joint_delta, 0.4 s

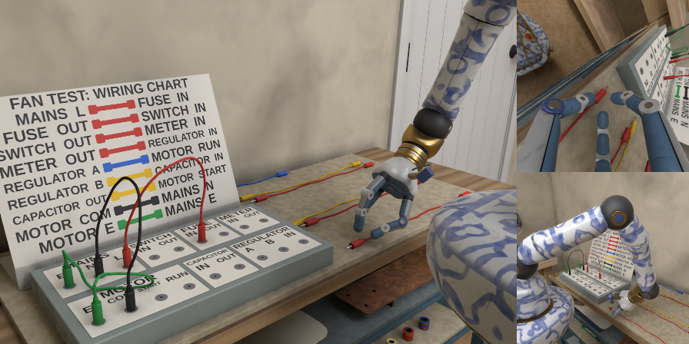R joints 43 60 14 105 35 51 -94, 426 -37 49, 0 75 -66, 87 33 37, 28, tips 0 -22 146, 19 11 147, -19 11 146. Torso joints 591. Base. Camera -110 663 461, 73 -60 -34, -63 -77 0

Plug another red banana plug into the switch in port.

R485528506499507470491494t500503500i496498500m503498500 T501 B500500500
